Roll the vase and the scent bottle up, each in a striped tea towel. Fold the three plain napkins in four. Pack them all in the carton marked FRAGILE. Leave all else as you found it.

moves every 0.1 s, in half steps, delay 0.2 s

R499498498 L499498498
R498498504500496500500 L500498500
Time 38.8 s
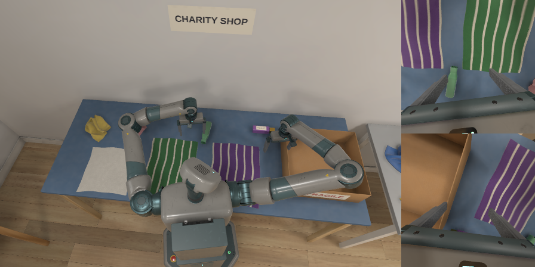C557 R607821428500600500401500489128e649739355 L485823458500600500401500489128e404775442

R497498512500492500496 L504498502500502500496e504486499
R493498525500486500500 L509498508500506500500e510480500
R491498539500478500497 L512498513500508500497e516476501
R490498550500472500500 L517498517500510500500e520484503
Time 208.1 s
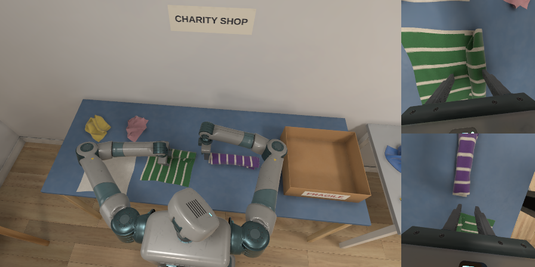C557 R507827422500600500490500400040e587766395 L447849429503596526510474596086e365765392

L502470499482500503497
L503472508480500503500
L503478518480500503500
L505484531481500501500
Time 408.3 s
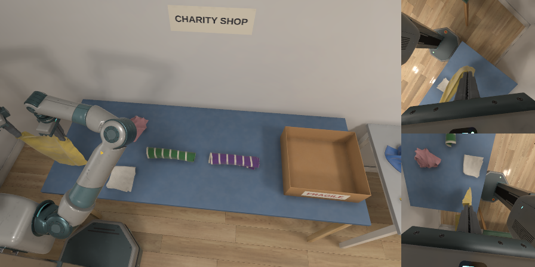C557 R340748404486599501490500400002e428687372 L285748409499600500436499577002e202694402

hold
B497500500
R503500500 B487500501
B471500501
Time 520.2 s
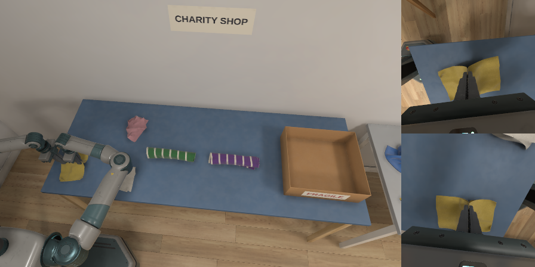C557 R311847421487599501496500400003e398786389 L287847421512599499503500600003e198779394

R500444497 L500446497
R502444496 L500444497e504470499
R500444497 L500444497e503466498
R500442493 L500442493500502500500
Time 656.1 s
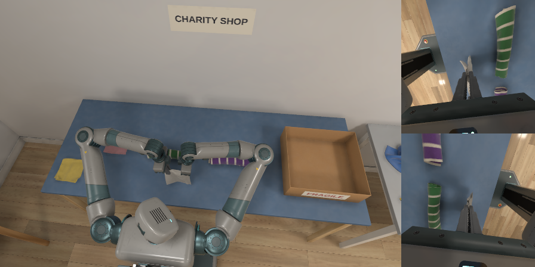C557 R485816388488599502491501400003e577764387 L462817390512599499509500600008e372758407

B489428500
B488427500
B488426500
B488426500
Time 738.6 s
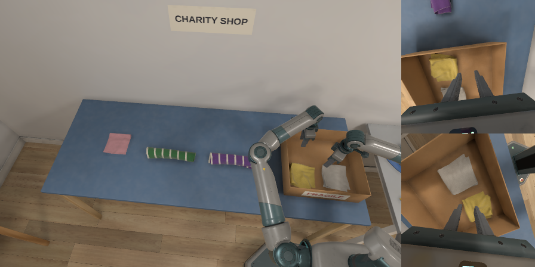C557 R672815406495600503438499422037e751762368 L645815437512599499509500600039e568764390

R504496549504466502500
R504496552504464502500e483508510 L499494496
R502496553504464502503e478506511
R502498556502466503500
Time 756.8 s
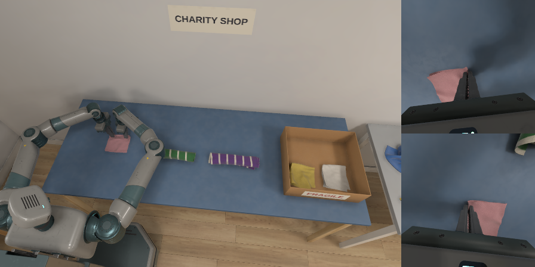C557 R372857473487599497490496401004e438792412 L349857475512599494510504599003e271789430

R504484495 L496486495
R502474493 L495476494
R501466492 L497468492
R500464490 L497464492
R501466492 L497466492
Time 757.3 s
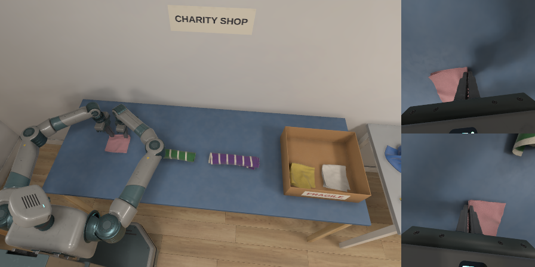C557 R372855472487599497490496401004e439790411 L349855474512599495509504599003e270787429

R500468493 L497468492
R501474494500500497500 L498474494
R501480494 L498480494
hold
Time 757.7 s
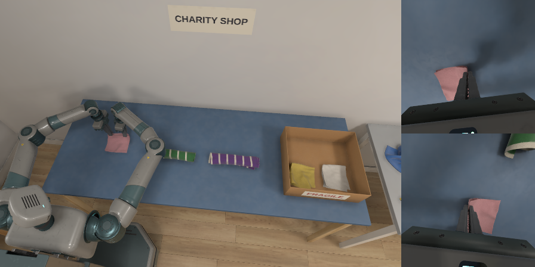C557 R372849471487599497490496401004e439787411 L349849473512599495509504599003e269784429

R500494497500500500500
L499498498
hold
hold
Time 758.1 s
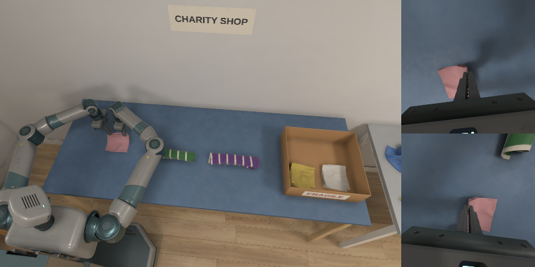C557 R372847471488599497490496401004e439786411 L348847473512599494509504599003e269783429

R499490496 L501490494501500502500
R498480491 L500478490
R497464482e503478498 L500464483501502502500e503476500
R495452476503500500500 L499452478
R494442472 L499444471503502500500
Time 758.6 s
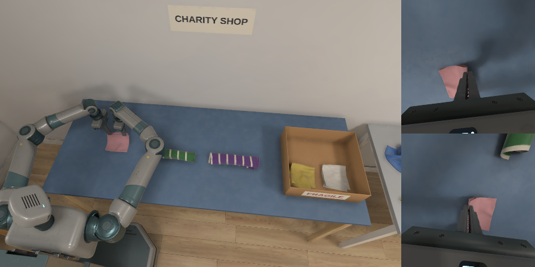C557 R372845470488599497490496401004e440785411 L349845472511599495509504599003e269781429

R493442468 L498442467
R494442465 L498440464
R495442464501500502500 L499442461502500499500
R496446458 L498444457
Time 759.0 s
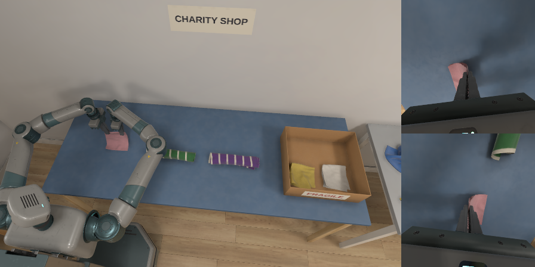C557 R371836465488599499490497401004e443779409 L348836467511599497510502599003e266775428

R496446454502500499500 L497446455
R494448452502500499500 L496448451500500500500e488468494
R496450451502500499500 L496450451503500500500
R498450450 L498450450
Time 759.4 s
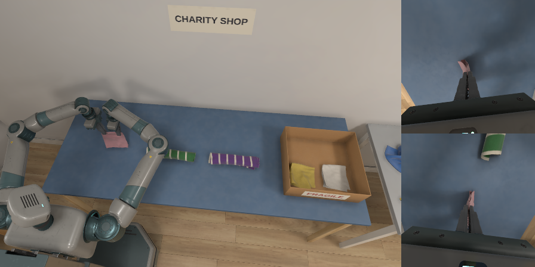C557 R371826458488599500490499401004e446774407 L348826460511599498510501599003e263770427

R500448450e519472486 L500450450
R502448452500500500500e515468487 L502448452
R504448452 L502448452
R504448452500500500500 L503446453
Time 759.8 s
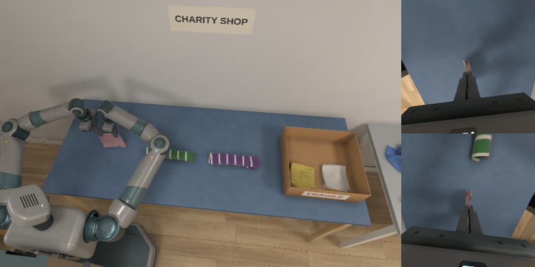C557 R370817449488599501490500401004e450768405 L348817451511599499510500599003e261764426

R503446453 L504446455
R504446455 L506446454
R506446454 L506446454
R507446455 L507446455
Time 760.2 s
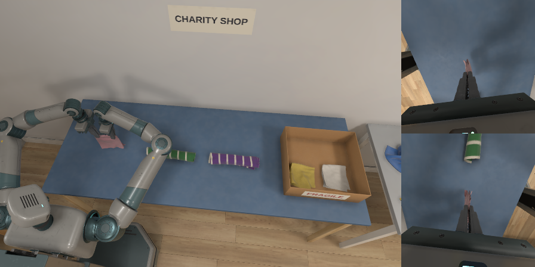C557 R371807441488599502490500401004e452763402 L349807443511599499510500599003e260758424

R507446455 L507446455e507464490
R507444455 L507446455e509462488
R510446456e510466483 L510446456
R509448458e512454476 L509448458
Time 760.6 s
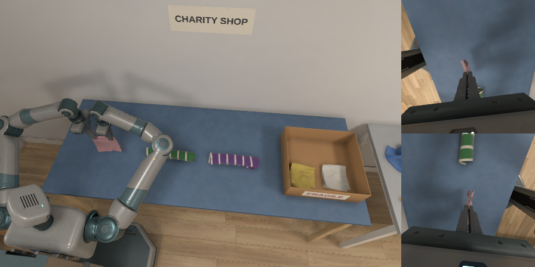C557 R373798433488599502490500401004e454758399 L350798435511599499510500599003e261751422

R509452461e513446470 L509452461
R507460470 L507460470
R505470476 L505470476
R502484486 L503484488
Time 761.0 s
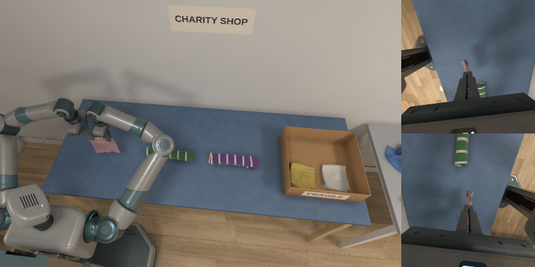C557 R375789426488599501490500401004e457749394 L352789428511599499511500599003e263745420

R501492494
L500498497
hold
hold
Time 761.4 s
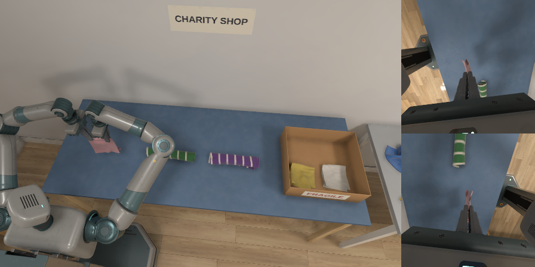C557 R375786424488599501490500401004e457748393 L352786426511599499510500599003e264744420

hold
hold
R498498497
hold
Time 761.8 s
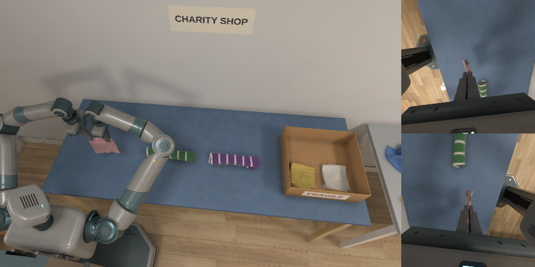C557 R375786424488599501490500401004e457748393 L353786426511599499511500599003e264744420

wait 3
B500497500
B500493500
L500498497 B500488500
B500485500
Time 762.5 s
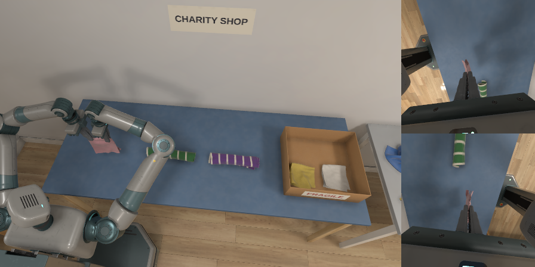C557 R375786424488599501490500401004e458747393 L353786426511599499510500599003e265744420

B500481500
B500477500
B500474500
B500470500
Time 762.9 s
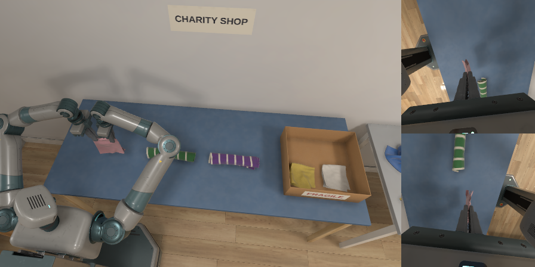C557 R384786423488599501490500401004e467747393 L361786425511599499511500599003e274744419

B499467500
B499463500
B500460500
B500457501
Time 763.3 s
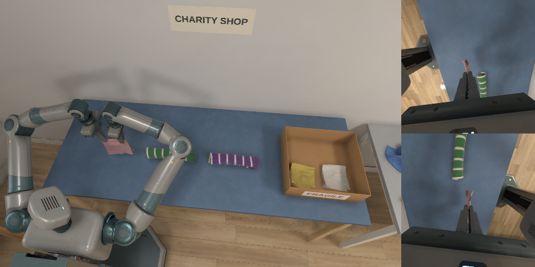C557 R399786421488599501490500401004e481747391 L376786424511599499511500599003e288744417

B500454500
B500450500
B500447500
B499445500
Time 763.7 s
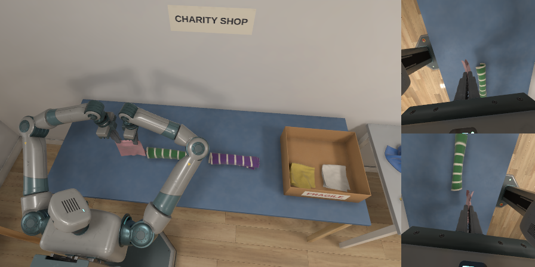C557 R419786420488599501490500401004e501748389 L396786422511599499510500599003e308744415

B499443500
B499440500
B500438500
B500436501
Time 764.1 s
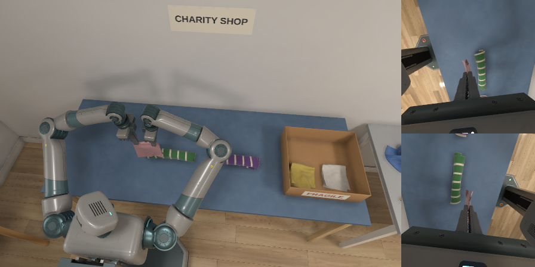C557 R444786417488599501490500401004e526747386 L421786419511599499510500599003e333744412

B500434501
B499432500
B499430500
B500429500
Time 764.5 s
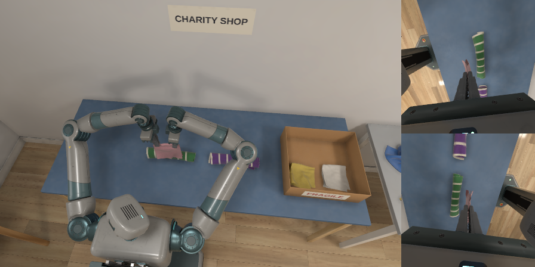C557 R472786414488599501490500400004e555748384 L450786416511599499510500599003e362744409

B500428500
B499427500
R499498498 B499426500
B500425500
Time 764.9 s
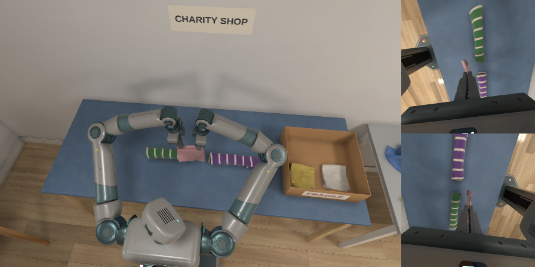C557 R504786411488599501490500400004e586748381 L481786413511599499510500599003e393744406

B500425500
B499425500
B499425500
B500425501
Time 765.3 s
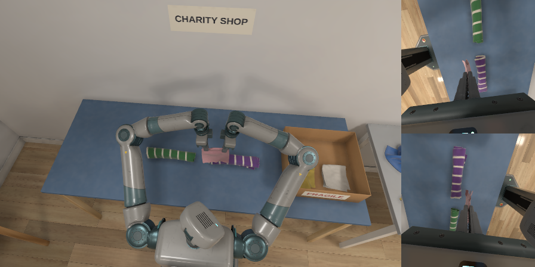C557 R533786408488599501490500400004e611747378 L510786410511599499510500599003e418744404

B500425501
B499425500
B499426500
B500428500
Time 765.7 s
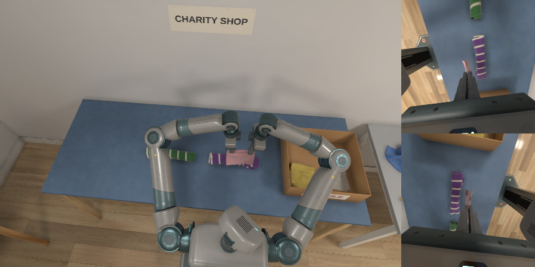C557 R570786404488599501490500400004e652747374 L547786407511599499510500599003e459744400

B500429500
B499430500
B499432500
B500433500
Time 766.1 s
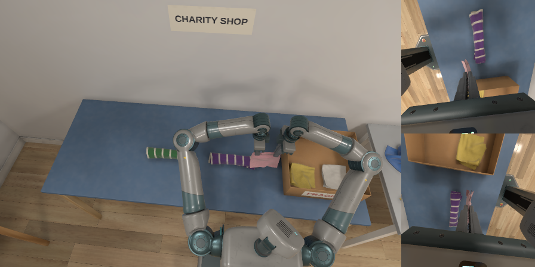C557 R601786401488599501490500400004e683747371 L578786403511599499510500599003e490744396

B500435500
B499437501
B499440500
B500442500
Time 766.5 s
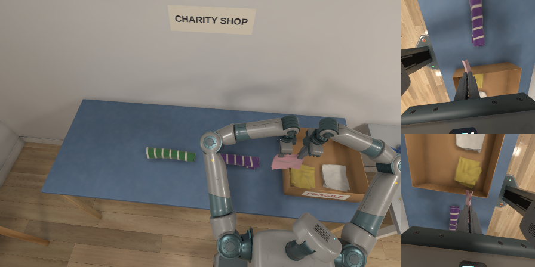C557 R630786399488599501490500400004e712747368 L607786401511599499510500600003e519744393

B500444500
B500447501
B500450500
B499453500
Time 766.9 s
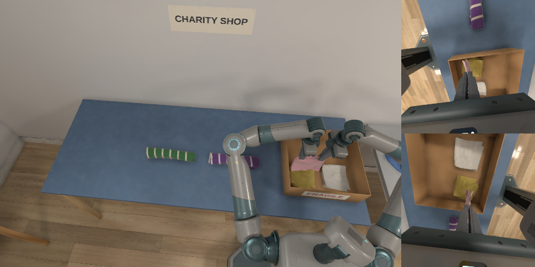C557 R654786396488599501490500400004e736747366 L632786398511599499510500600003e543744391

B499456500
B500459500
B500462500
B500466500
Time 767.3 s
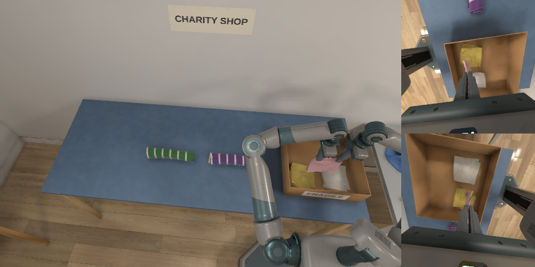C557 R674786394488599501490500400004e756747364 L651786396511599499510500600003e563744389

B500469500
B500473500
B500476501
B500480500
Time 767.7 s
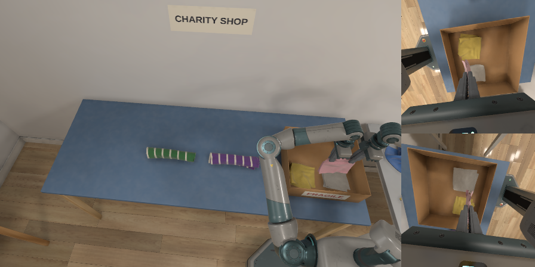C557 R686786393488599501490500400004e767747363 L664786395511599499510500600003e574744388

B500484500
B500488500
B500491500
hold
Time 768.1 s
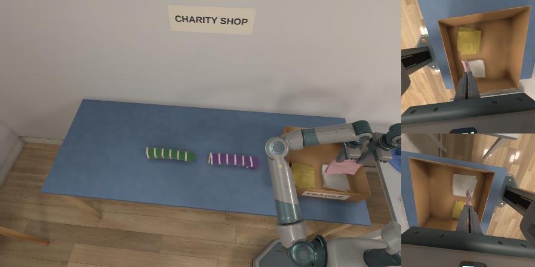C557 R695786392488599501491500400004e776747362 L672786394511599499510500600003e583744387

hold
hold
hold
hold
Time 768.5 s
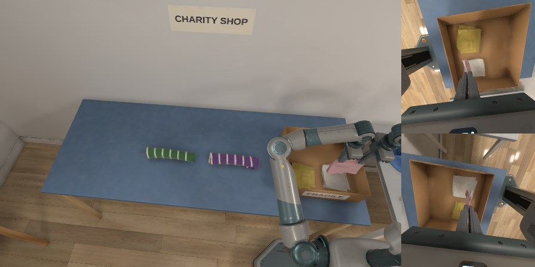C557 R696786392488599501490500400004e778747362 L673786394511599499510500600003e585744387

hold
R503500508 L503500508
R506504518 L506504518
R512508533 L512510533
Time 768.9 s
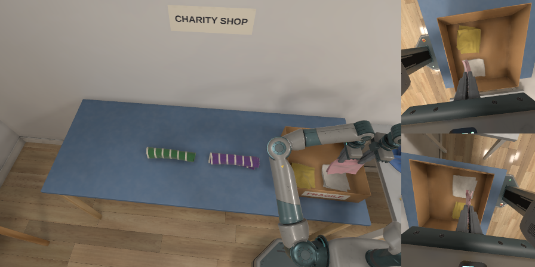C557 R696786392488599501490500400004e778748362 L673786395511599499510500600003e585744387

R518514544 L516514545
R521518552 L519518553
R522522556 L522520556
R520524557 L522524556502500499500
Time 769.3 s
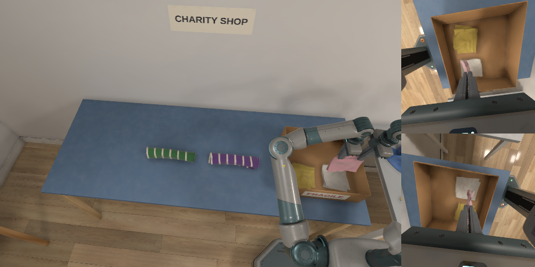C557 R699788400487599501491499400004e778751364 L676788402511599498510501600003e589746389

R520526555 L519526556
R519528553 L519528553
R520530550e494518509 L519530553e527520510
R518532549 L520532550e528520507
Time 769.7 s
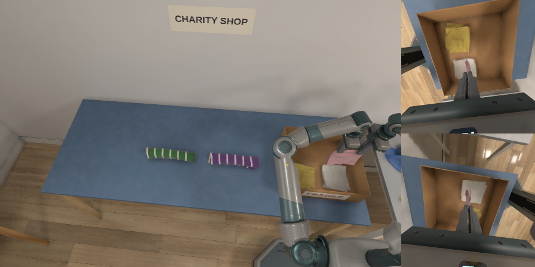C557 R703793411488599500491499400004e777755366 L680793413511599498510501599003e594751391

R518532549 L518534549
R517534547 L518534544502500499500
R518536544 L516536543
R515540541 L515540541
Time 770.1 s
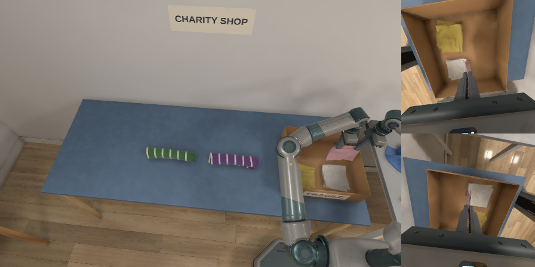C557 R707800420488599500491499400004e777759367 L684800422511599498510501599003e600754392

R517542540 L515544541
R516548538 L514546539
R515550537 L515550537
R512550533 L514550532
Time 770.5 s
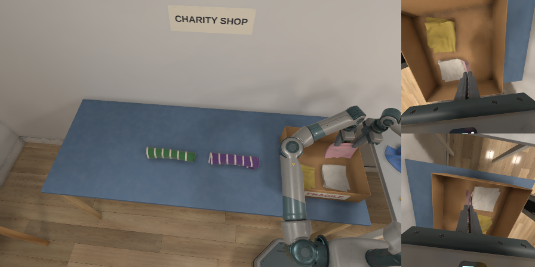C557 R710808428488599500491499400004e776764369 L687808430512599498510501599003e605760394

R511548529 L511546529
R508538521e495518506 L508538521e518522504
R506528515 L505528514e514514502
R502514506 L502516506
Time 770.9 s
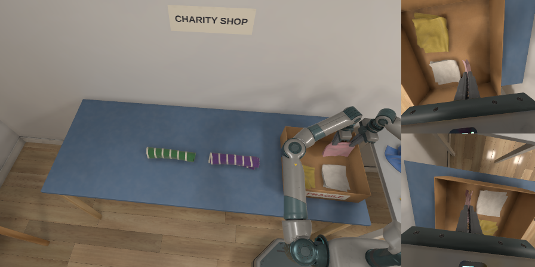C557 R712817434488599500491499400004e775769371 L690817436512599498510500599003e609765395

hold
hold
hold
hold
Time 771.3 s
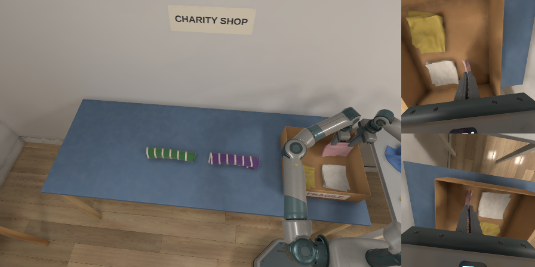C557 R713819435488599501491500400004e776769371 L690819437512599499510500599003e609765395

R498502494 L498504494
R497510490502500499500 L499510488
R499520481 L497520480502500499500
R497526475 L495524474
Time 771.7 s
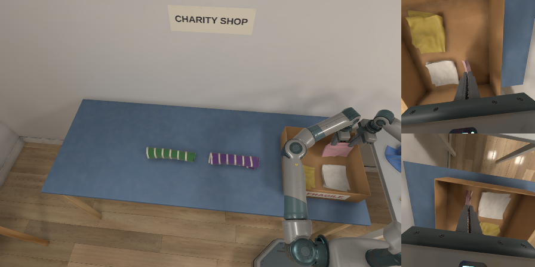C557 R713820434488599501490500400004e776770371 L690820436512599499510500600003e609766395

R496528468503500500500 L496528468502498499500
R495526464 L495528464502498499500
R497522460504500499500 L496526458503500500500
R495520456 L495520456504500499500
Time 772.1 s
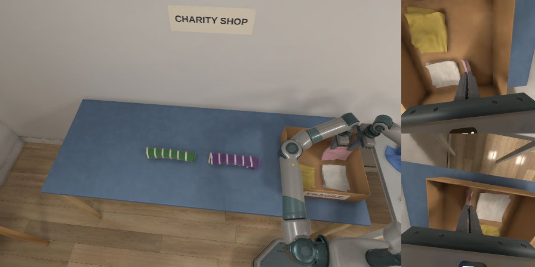C557 R712824430488599502490501400004e779772369 L690824432512599500509499600003e606768396

R494516455504500499500 L494516455
R493514453 L493514453503500498500
R493512453504500499500 L493514453504500499500e480502500
R494514452504500499500 L494514452504500499500e482498499
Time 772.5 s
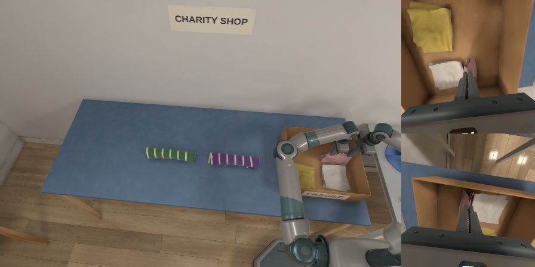C557 R712829421489599506490505401004e785775365 L689829424513599503509496599003e600770396

R494514452504500499500e523506483 L494512452504500499500
R494514452506500501500e523506483 L494512452504500499500
R493514453506500501500e518502484 L493514453504500499500
R493516453504500499500e519510486 L493516453504500499500
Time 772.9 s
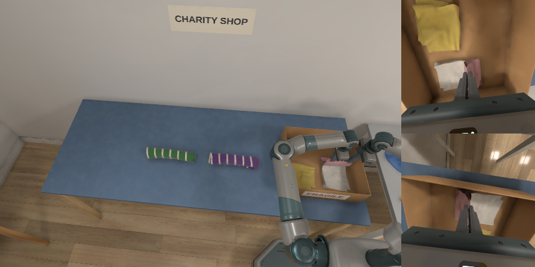C557 R711832413489599509490508401004e790776362 L689832415513599507509492599003e596769396

R495518456504500499500e516514488 L494518455504500499500
R494518458504500499500e514512489 L494518458504500499500
R495524456504500499500 L494524458506500501500
R494526458504500499500 L494526458507500500500
